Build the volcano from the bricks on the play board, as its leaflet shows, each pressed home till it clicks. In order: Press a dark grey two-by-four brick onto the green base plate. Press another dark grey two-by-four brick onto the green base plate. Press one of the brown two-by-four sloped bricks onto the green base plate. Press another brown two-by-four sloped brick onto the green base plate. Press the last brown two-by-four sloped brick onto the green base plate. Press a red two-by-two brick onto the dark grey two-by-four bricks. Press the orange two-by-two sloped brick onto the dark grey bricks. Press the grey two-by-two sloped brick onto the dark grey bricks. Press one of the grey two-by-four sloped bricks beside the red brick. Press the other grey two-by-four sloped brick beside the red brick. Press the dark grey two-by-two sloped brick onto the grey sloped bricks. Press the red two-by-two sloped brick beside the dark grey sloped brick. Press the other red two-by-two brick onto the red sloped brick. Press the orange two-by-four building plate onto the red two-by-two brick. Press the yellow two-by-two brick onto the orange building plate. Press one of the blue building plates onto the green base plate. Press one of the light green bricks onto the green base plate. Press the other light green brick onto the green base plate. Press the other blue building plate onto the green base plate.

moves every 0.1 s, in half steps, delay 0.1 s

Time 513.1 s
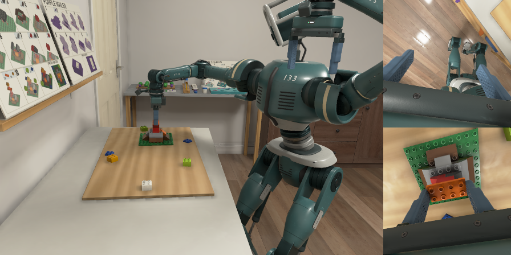C517 R461607604499600500489500599063e515549657 L575525452499600500442500582110e642505440

R500502500500500500509
hold
hold
R500498500
R500488500
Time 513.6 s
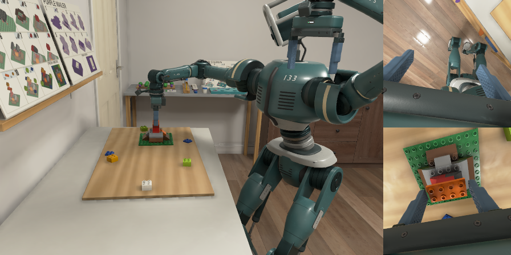C517 R461607604499600500489500599072e515549657 L575525452499600500442500582110e642505440

R500476500
R500468500
R497468496
R491480485502504498500
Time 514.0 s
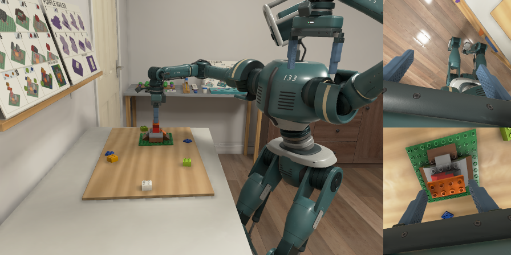C517 R461602604499600500489500599072e515549657 L575525452499600500442500582110e642505440

R484494469502510498474
R466500439500522500500
R452500411500530500500e428534432
R443502393500536500500e419530410
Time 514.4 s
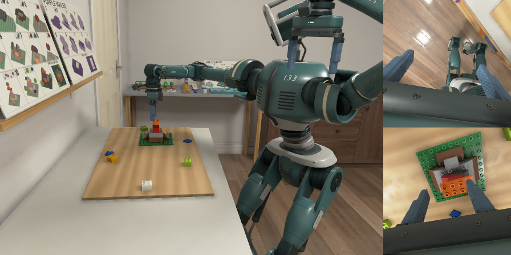C517 R457600597499600500497500600060e508553651 L575525452499600500442500582110e642505440

R437502384500538500500
R436508382500540500500
R434518380500540500500
R435538382500540500500
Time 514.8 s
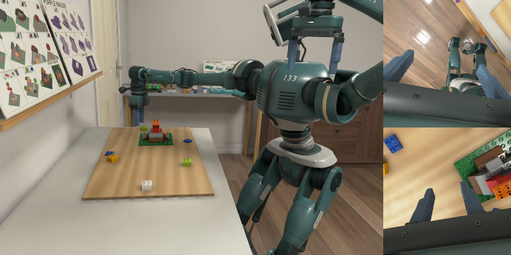C517 R444600573500600500525500597046e491559629 L575525452499600500442500582110e642505440

R437556384500540502500
R443566395500536502500
R450566408500532502500
R460554432500524502500
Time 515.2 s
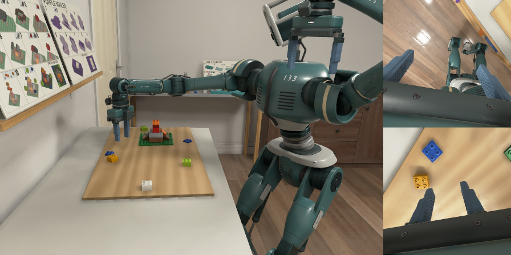C517 R429612546502600501554499584046e483564593 L575525452499600500442500582110e642505440

R473538454498516502500
R484520479498508502500
R493508493
R498502500500500502500
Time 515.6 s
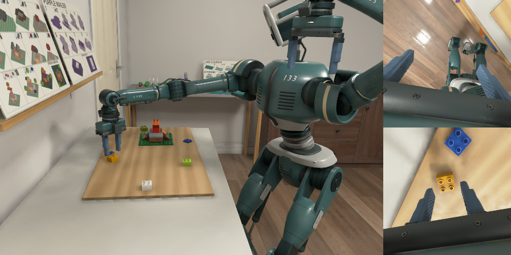C517 R424619537501600500562499578046e485564581 L575525452499600500442500582110e642505440

hold
hold
hold
hold
R498508502500502500500
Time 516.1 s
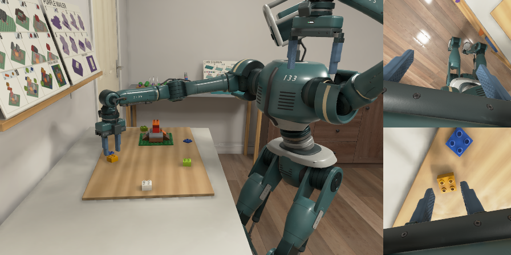C517 R424619537501600500562499578046e484564581 L575525452499600500442500582110e642505440

R498518502500502502495
R500526502
R500530502
R500522500
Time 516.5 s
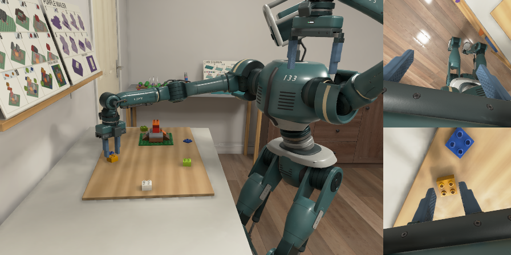C517 R424622538500600501563500578041e485565582 L575525452499600500442500582110e642505440

R500512498498500500477
R500504500
hold
hold
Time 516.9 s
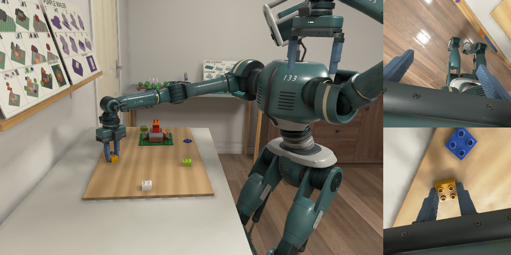C517 R424625538500600500563501578031e485567582 L575525452499600500442500582110e642505440

R500498502
R507484515500496500500
R516464530500490498500
R531442557500480498500
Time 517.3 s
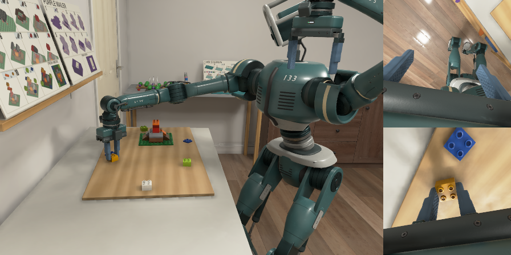C517 R425624539499600500562500578031e485567584 L575525452499600500442500582110e642505440

R545426577500472498500
R555420597500468498500
R562416610500462498500
R565426618500460498500
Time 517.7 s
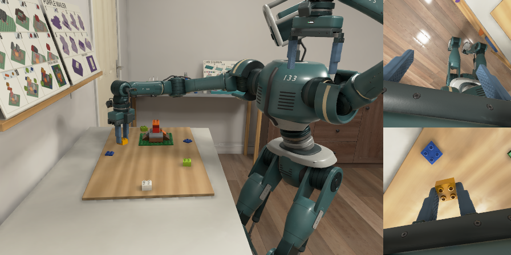C517 R433610554499600500547501588031e485563608 L575525452499600500442500582110e642505440

R566442620502458498500
R565468618502460498500
R565486618500460498500
R562498612500460498500
